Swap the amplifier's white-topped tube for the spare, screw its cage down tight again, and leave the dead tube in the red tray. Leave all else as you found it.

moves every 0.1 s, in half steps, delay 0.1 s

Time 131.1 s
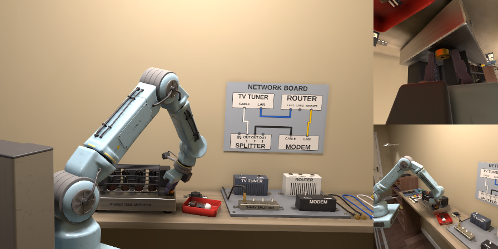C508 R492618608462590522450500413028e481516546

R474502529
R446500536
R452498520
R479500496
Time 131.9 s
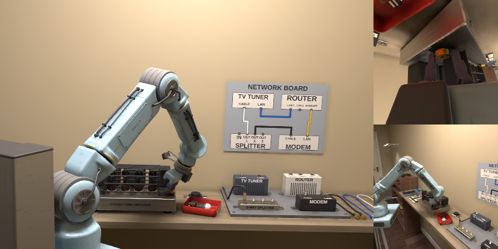C508 R492618608462590522450500413028e481516546

R476500529
R445500534e478498519
R450500520e482494508
R480500496
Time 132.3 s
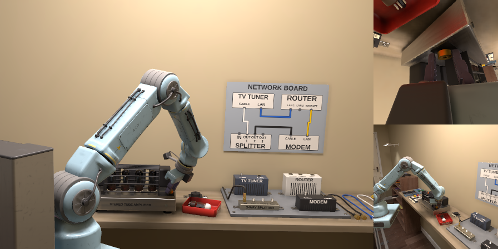C508 R490618611462590522450500413028e480517548

R524498471
R552500465
R550502475
R522500501
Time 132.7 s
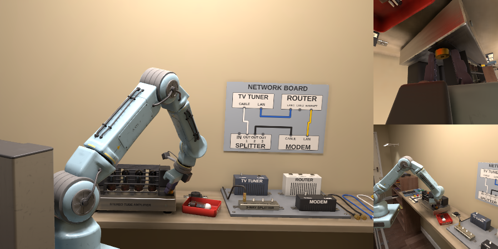C508 R492618608462590522450500413028e481516546

R476500529
R446502536
R452500520
R480500496
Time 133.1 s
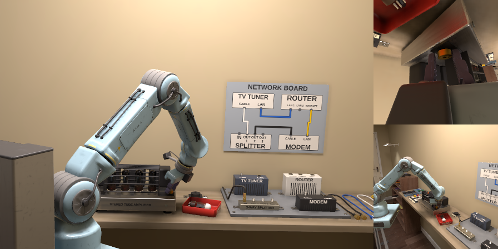C508 R490618611462590521450500413029e480517548

R524500471
R554500464
R552502474
R525500497
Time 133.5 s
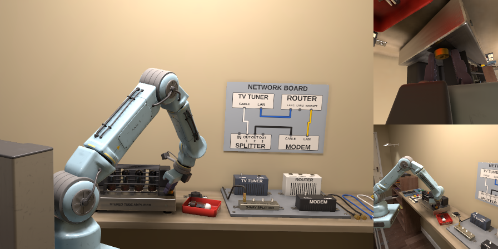C508 R493618608462590522450500413028e482516546

R477500528
R446500536
R448498521
R477500497
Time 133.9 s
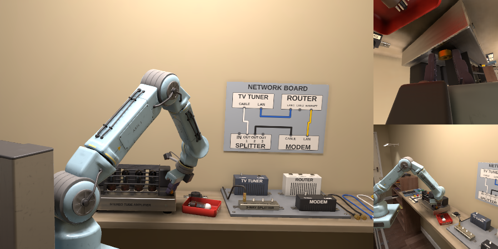C508 R490618611462590521450500413029e480517548

R526500471
R556500464
R557504472
R532502494
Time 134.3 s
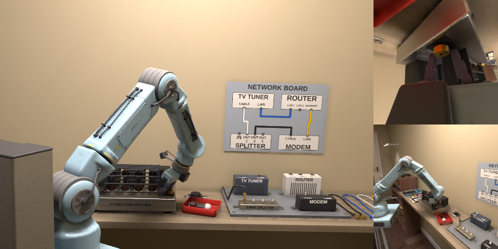C508 R491618609462590522451500413028e481516547

R474500529e493506514
R446500536500498500500
R466498517500484500500
R501500493500472500500
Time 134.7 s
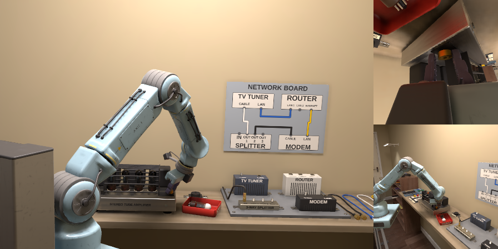C508 R490618611462590521451500413029e481517548

R513502485500468500500
R505500491500466500500
R495500498500466500500
R495500498502466499500
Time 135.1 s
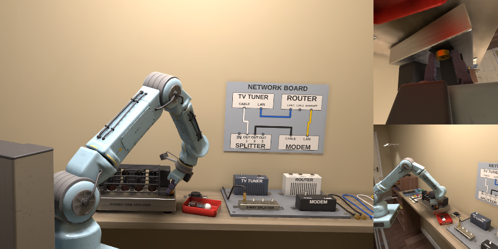C508 R490618610457590510476500403028e483520549

R495500498500466500500
R495502498500468500500
R497502497500482500500
hold
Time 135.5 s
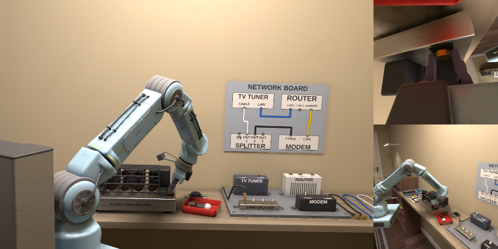C508 R489618609456590501498500400028e483522551

R499500498
R499500498500500500472
hold
hold
hold
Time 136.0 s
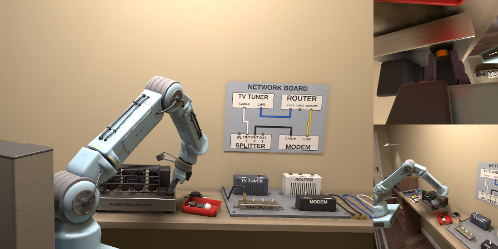C508 R489618609456590500501500400025e483522551

hold
hold
hold
hold
R500500500498510501500
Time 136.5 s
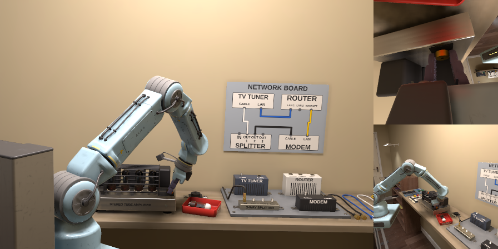C508 R489618609456590500501500400024e483522551

R503500501498522501500
R504500500500540500500
R506500499500554500500
R506500499500560500500
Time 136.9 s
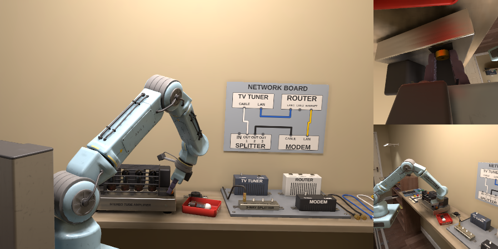C508 R490618609457590507485500401025e483521550

R508500499498564501500
R507500497498564501500
R507498497500562500500
R505498498500554500500
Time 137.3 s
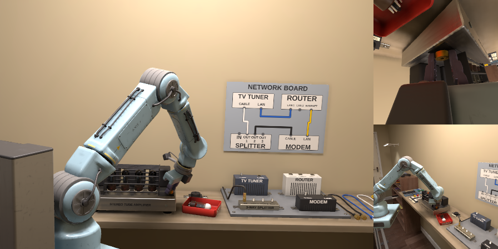C508 R491618609465590528438500422023e479514545

R505498498498544501500
R504498498498530501500e492488493
R501498497500518500500
R501498497500510500500
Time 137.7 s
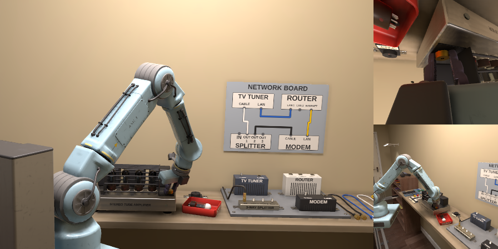C508 R492618609474590535420500440024e477512544

hold
hold
R500498500500504500510
R500498500500502500509
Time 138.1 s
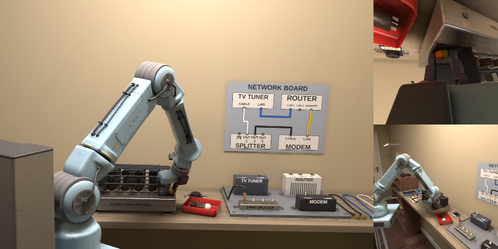C508 R492618609475590536418500443024e477511544

hold
hold
R503494497
R508480494
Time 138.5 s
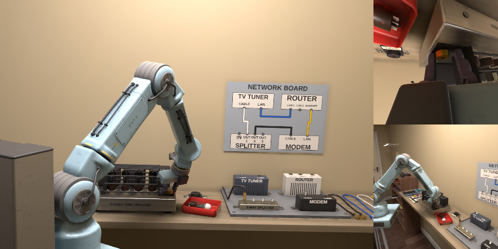C508 R492618609475590536417500444033e477511544

R512462483500500500539
R513446470
R510436454
R505430438
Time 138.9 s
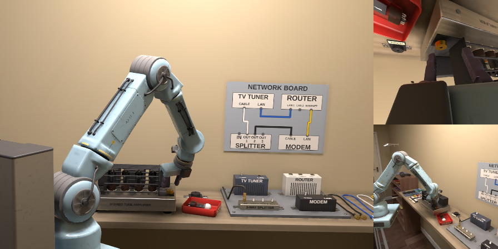C508 R495608604475590537417500444053e474506539

R499434430
R497438427
R497446431
R498458442
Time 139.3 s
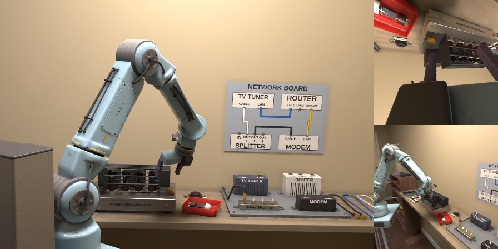C508 R495594588476590537417500444072e467496526

R501472458
R500484476
R501492488
R500498496
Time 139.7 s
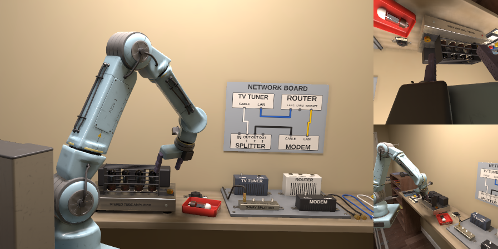C508 R495588580475590537417500444072e462491518

hold
hold
hold
R500500500
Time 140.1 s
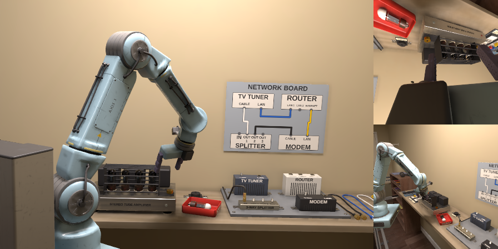C508 R495588580475590536417500444072e461491518

hold
hold
hold
hold
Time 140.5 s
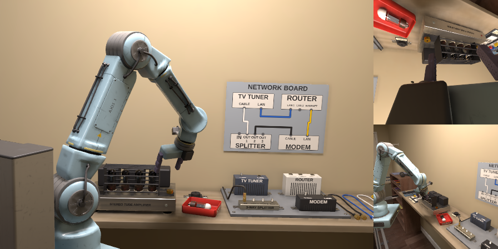C508 R495588580475590536417500444072e461491518

done
